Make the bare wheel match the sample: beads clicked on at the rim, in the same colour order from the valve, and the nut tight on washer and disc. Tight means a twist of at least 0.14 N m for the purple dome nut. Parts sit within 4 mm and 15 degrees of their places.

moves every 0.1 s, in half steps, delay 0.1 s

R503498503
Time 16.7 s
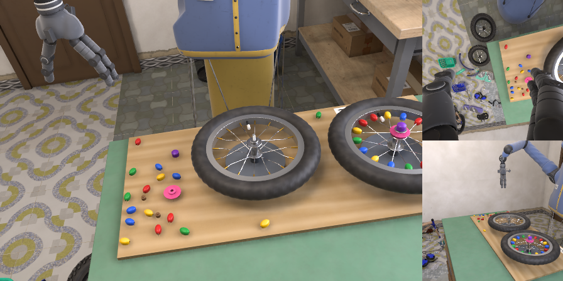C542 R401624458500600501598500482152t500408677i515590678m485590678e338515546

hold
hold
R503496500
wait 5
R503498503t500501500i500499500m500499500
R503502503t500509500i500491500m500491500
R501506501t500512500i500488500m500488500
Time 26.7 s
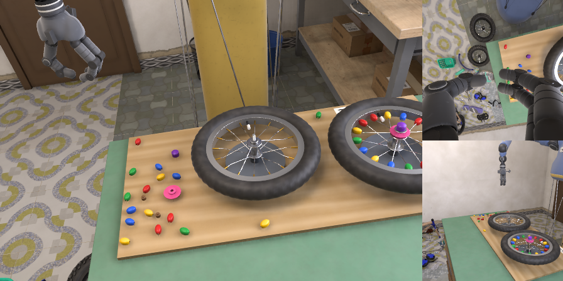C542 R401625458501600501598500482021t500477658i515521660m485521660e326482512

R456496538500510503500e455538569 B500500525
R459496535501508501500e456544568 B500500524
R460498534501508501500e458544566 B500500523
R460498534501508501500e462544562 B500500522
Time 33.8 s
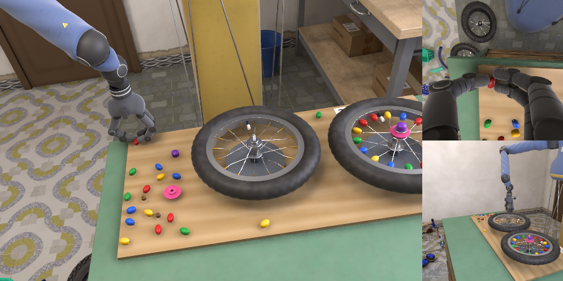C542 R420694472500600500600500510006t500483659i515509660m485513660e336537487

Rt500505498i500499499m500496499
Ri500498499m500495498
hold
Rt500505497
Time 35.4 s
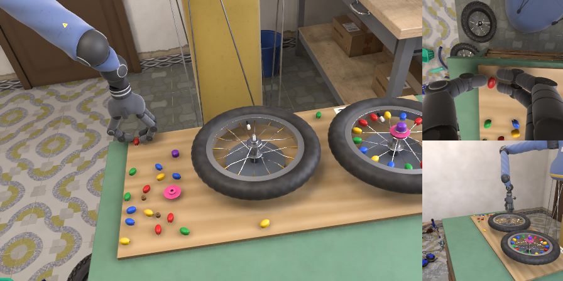C542 R420694472500600500600500510017t500478659i515517659m485520661e336537487

hold
hold
R500496500500496500500e495506510
R500496497500492500500e492508512
R500496497499490501500e492510512
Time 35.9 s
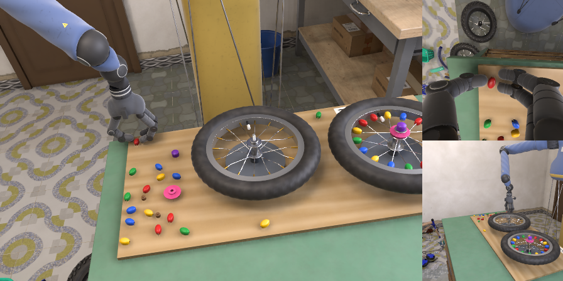C542 R420694472500600500599500511019t500479659i515519660m485520661e336538487

R500498497499490501500
R500498500500494500500
hold
hold
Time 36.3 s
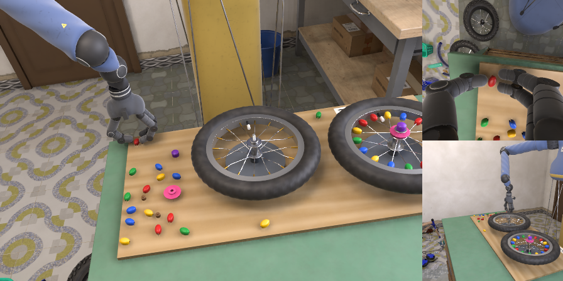C542 R419694471500600500599500517019t500479659i515519660m485520661e335539488

Rt500505500i500496500m500495500
Rt500506500i500495500m500494500
Ri500495500
Rt500504500i500495500m500494499
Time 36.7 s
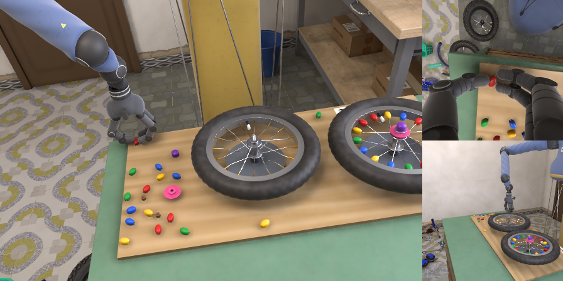C542 R419694471500600500599500517012t500482659i515517660m485517661e335539488

Rt500499500i500495500m500498499
Rt500498500i500495500m500499499
R501498501i500495500
Rt500501499i500500499m500499499
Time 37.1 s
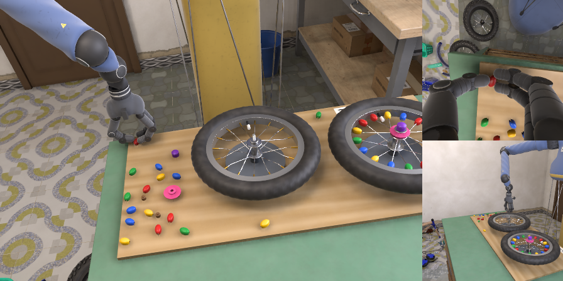C542 R419694471500600500599500517007t500483659i515510660m485514660e335539488

Rt500504498i500499499m500497499
Rt500504500i500498500m500497500
Rt500502499i500499500m500499499
Rt500503498i500498499m500497498
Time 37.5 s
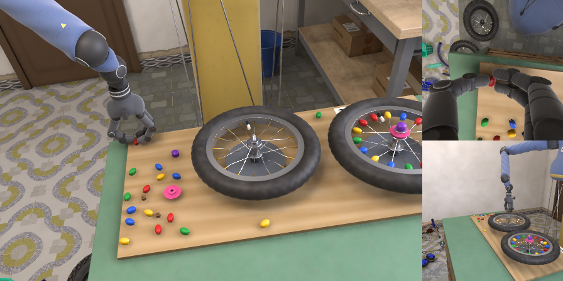C542 R419694471500600500599500517005t500484659i515508660m485514660e335539488

Rt500505496i500497498m500496497
Rt500504497
Rt500505498m500494498
hold
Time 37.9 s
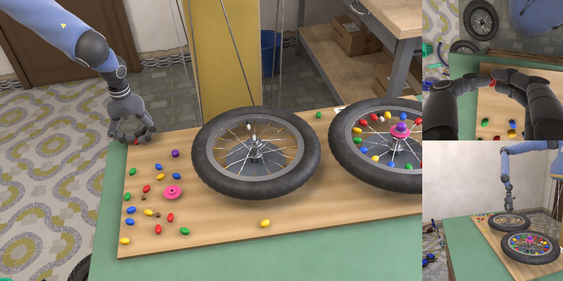C542 R419694471500600500599500517004t500484658i515506658m485515660e335539488

hold
R504484502500496500500
R510472502500490500500
R520468501500478500500
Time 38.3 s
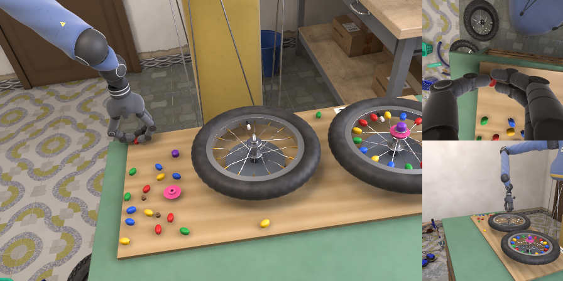C542 R420692471500600500598500519003t500485659i515505658m485515661e335538489

R530472500500464500500i500499500m500492496
R541476497500452500500
R548478496500444503500
R551478496500440503500
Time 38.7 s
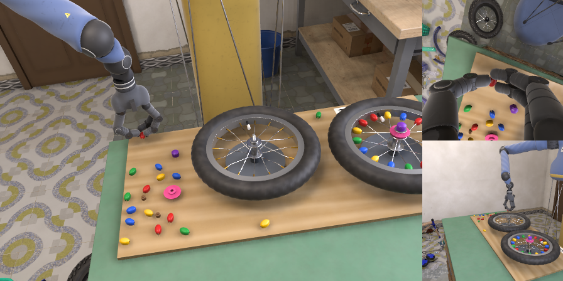C542 R426687470501600500589499546003t500485659i515505658m485515661e337537486

R551476496501438501500e534498458
R551476499500436500500e536494459
R551478499500436500500e536494459
R552478498500438500500e536494459
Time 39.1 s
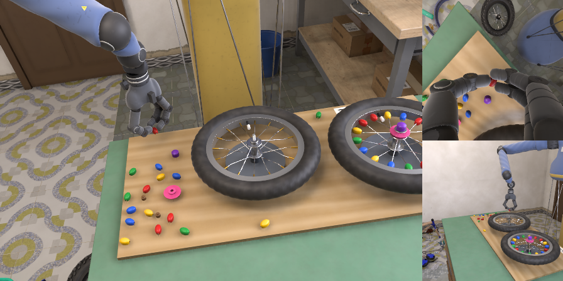C542 R437683469500600500559500581002t500485659i515504658m485515661e344537476

R551478496501438501500
R552480498501438501500
R552480498501438501500
R552478498500438500500
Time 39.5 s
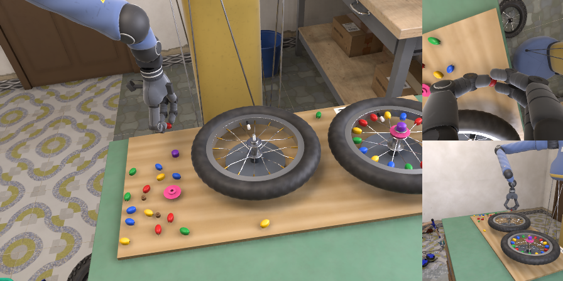C542 R447679469499600501518499598002t500485659i515504658m485515661e354536467

R552478498500436500500e543490461
R551478499499436501500e547488459
R552478498499438501500e548490461
R552480498500438500500e547490465
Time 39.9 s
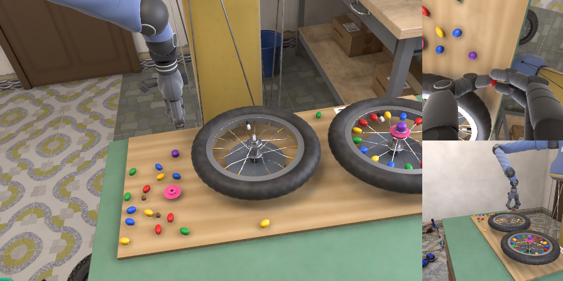C542 R458675468499600500471500596002t500485659i515504658m485515661e364535458

R551480499501438501500e551490464
R550478498499438501500e547490468
R551480496499438501500e549490468
R551482499500438500500e549488471
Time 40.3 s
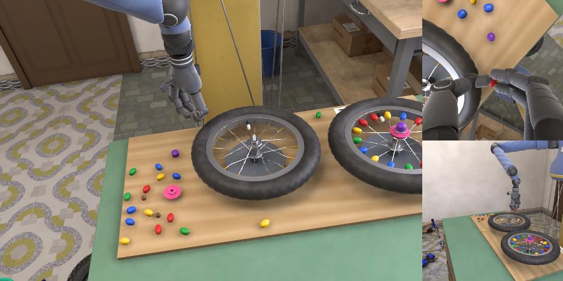C542 R467671467498600500436499577002t500485659i515504658m485515661e376532450

R554482499500436500500e549486471
R552484498500436500500
R551486496500438500500
R551492499500438500500
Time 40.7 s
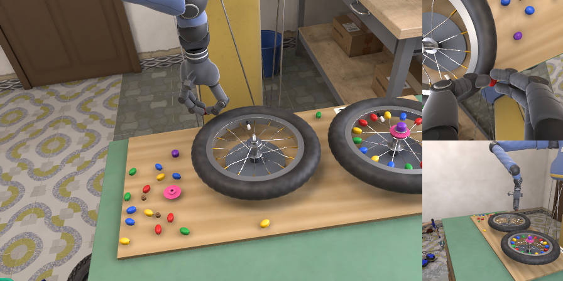C542 R479668466499600499406499535002t500485659i515504658m485515661e388530443

R551498499499438501500e551496475
R552502498497438500500e552494477
R552502498499438499500
R550502498500438500500
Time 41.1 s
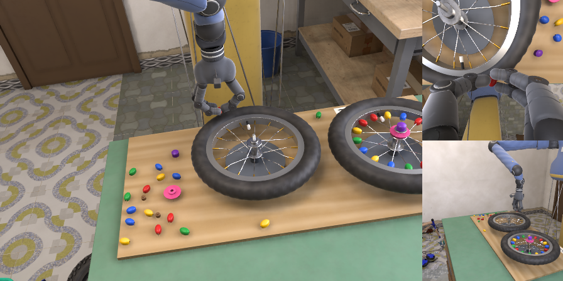C542 R490668465500600498401499490002t500485659i515504658m485515661e400529437

R550502498499438501500
R547502498497444500500
R540502499499452499500
R530502500500462500500t500504498m500491495
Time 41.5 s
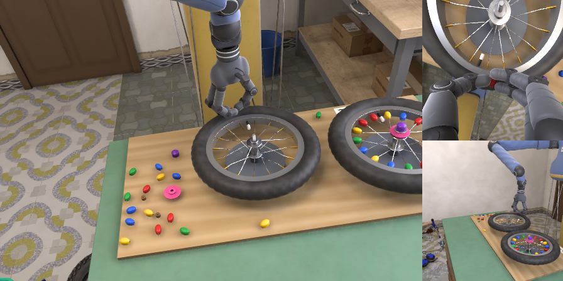C542 R500669465500600497414499449002t500485659i515504658m485515661e411529434

R523500501500472500500e516494494
hold
R506498503499496499500
hold
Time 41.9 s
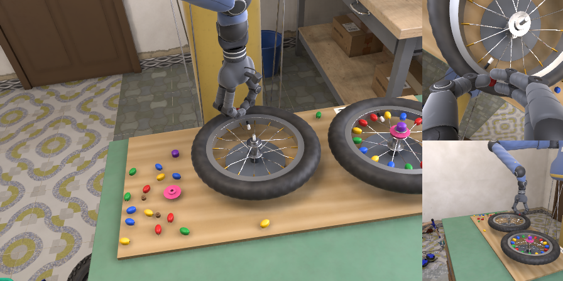C542 R503670464501600497423499436003t500484659i515504658m485515661e416528432

R501498501500500500500
hold
hold
R507502490
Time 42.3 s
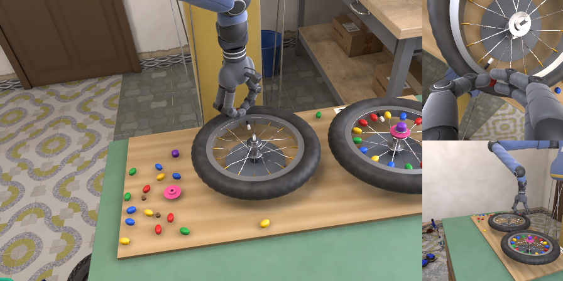C542 R503670464501600497423499436003t500484660i515504658m485515661e416528433

R512506481499498499500
R511512479
R508516485
R506518495
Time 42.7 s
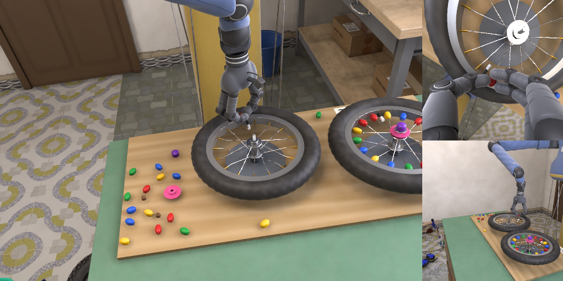C542 R505672461502600497424499435003t500484660i515504658m485515661e416529433

R503520500497500500500
R501520501
R500516503
R501508501
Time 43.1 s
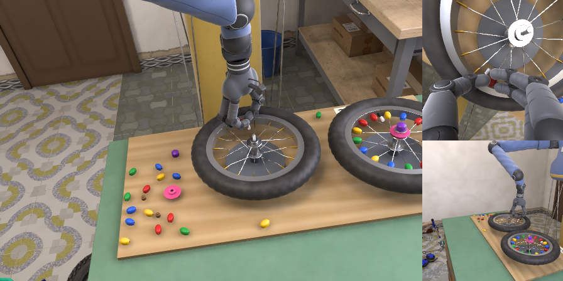C542 R505677460502600496424499435003t500484660i515504658m485515661e417532433

hold
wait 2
Rt500502499m500496498
Rt500501500m500499500
Rt500498500i500502500m500502500
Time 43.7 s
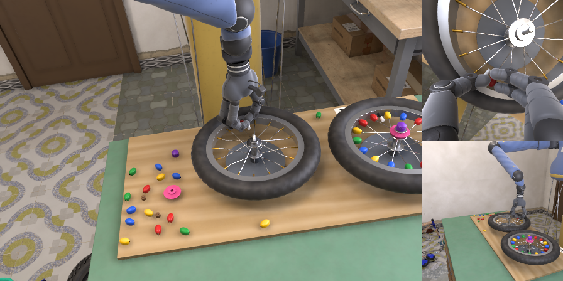C542 R505677460502600496424499435003t500484660i515504658m485515661e417533433

Rt500497500i500503500m500503500
Rt500495500i500506500m500505500
Rt500497499i500511501m500503499
Ri500510502
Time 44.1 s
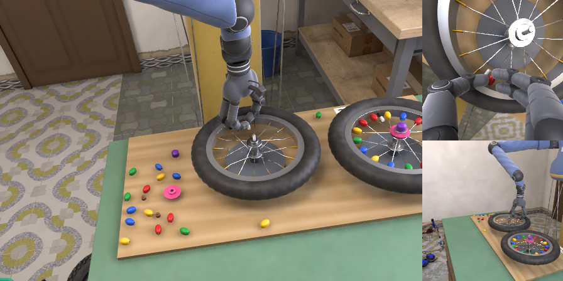C542 R505677460502600496424499435010t500480660i515509658m485518661e417533433

hold
hold
Ri500502501m500499500
R501494501500504500500
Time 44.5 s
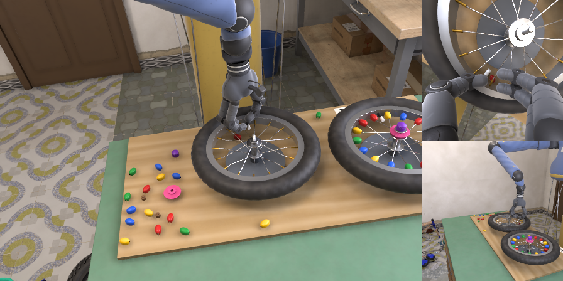C542 R505677460502600496424499435015t500480659i515517660m485519660e417533433

R500490500500512500500t500501500
R499490499499518499500
R499492499497520500500
R500494500497516500500
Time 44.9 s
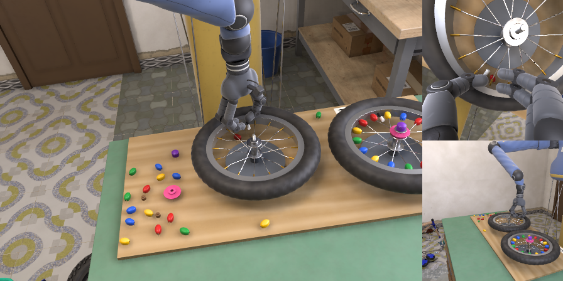C542 R505676459502600495418499442015t500481659i515518660m485518660e416533433

hold
R503498503500502500500
hold
R500498503t500505500i500495500m500495500
hold
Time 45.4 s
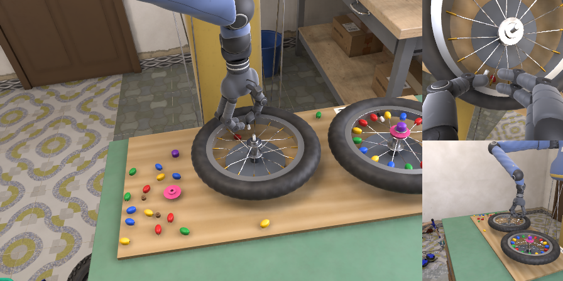C542 R505676459502600495415499447015t500481659i515518660m485518660e416534433

Ri500495500m500495500
Rt500504500i500495500m500495500
Ri500495500m500495500
Rt500504500i500495500m500495500
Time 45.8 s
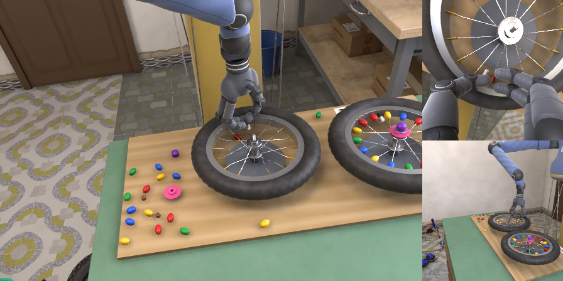C542 R505676459502600495415499447004t500486659i515512660m485512660e416534433

Rt500504500i500496500m500496500
Rt500500499i500499499m500499500
R501502501t500502498i500498498m500498499
R501510501t500503497i500496498m500497498
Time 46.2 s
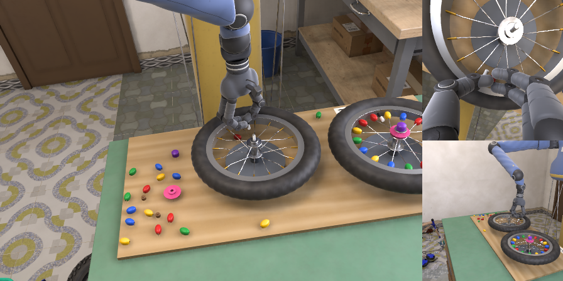C542 R505676459502600495415499447000t500490659i515507660m485507660e416534433

R503516503t500504498m500496498
R503516503t500503499i500497499e501512501
R501514501t500501500i500499500m500499500e500506500
R500508500t500500501i500500501m500501501
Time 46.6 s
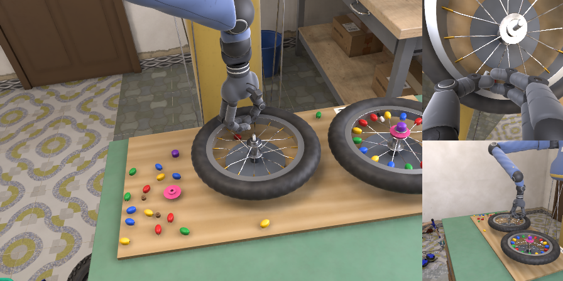C542 R505679459502600495415499447000t500492657i515505659m485505659e416536433

Ri500501502
R501504501
Rt500501500m500499500
Rt500502499i500500501m500498499
Rt500503499i500499501m500497499
R501498501
R501486501m500498499
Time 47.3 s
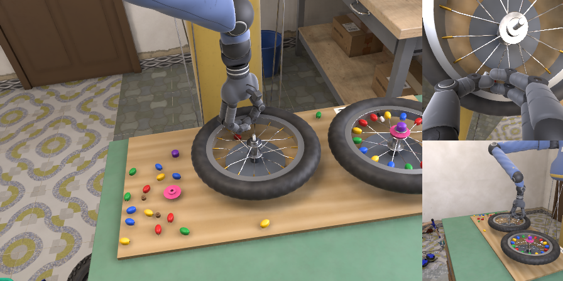C542 R505680459502600494415499447000t500492657i515504657m485505659e417536433

R501474501t500501499i500501501m500500499
R501466501t500495500i500507501m500506500
R501464504t500487503i500513501m500513501
R501464504t500486503i500513501m500515501
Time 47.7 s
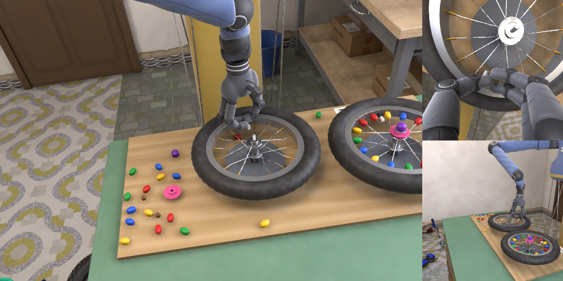C542 R505676459502600494415499447000t500491657i515506659m485506659e416533433

R503472503t500490501i500511501
R501486501t500496499
hold
R501498501
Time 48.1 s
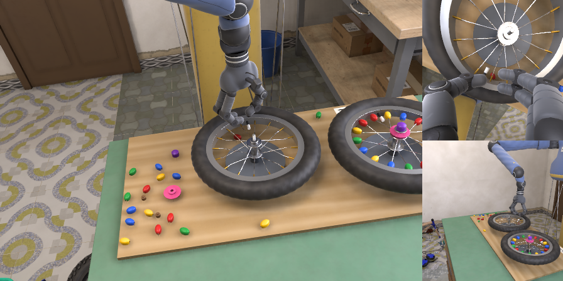C542 R505671459502600495415499447020t500478659i515520660m485521660e415529433

hold
R496496496500502500500
R484496480
R469496461500504500500
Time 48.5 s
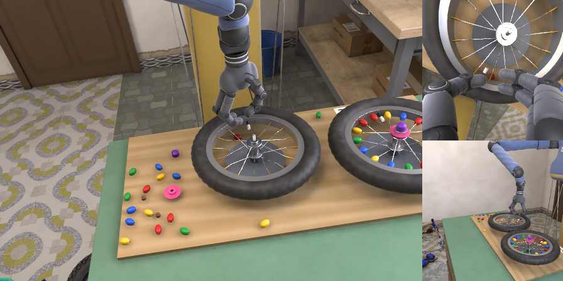C542 R504670458502600495415499447021t500477659i515521660m485521660e415529433

R456498446501504501500
R445496431501506501500e438480519
R440496420503506500500e434480523
R436496415501508499500e431480525
